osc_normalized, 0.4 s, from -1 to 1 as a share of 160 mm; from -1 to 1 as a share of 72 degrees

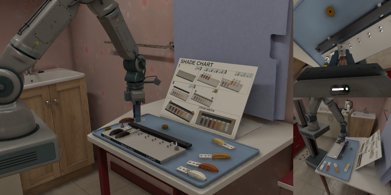R 525 18 85, -2 1 -100, -30 -96 -1, 23. Base. Camera -50 -1037 510, 49 83 -27, 85 -52 -5

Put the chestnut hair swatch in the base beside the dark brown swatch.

[-0.129, -0.156, -0.165, 0.002, -0.002, 0.299, 0.76, 0.000, 0.000, 0.000]
